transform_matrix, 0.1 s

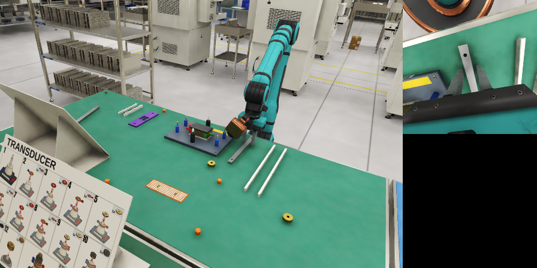R 366 -80 819, 0 0 -100, 37 93 0, 31. Camera 1453 -149 1460, -86 -11 -50, -16 99 6
matrix: -0.930 0.368 -0.004 0.366 0.368 0.930 -0.002 -0.080 0.003 -0.004 -1.000 0.819; gripper: 0.031

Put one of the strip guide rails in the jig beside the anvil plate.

matrix: -0.930 0.369 -0.001 0.366 0.369 0.930 -0.003 -0.080 0.000 -0.003 -1.000 0.814; gripper: 0.030
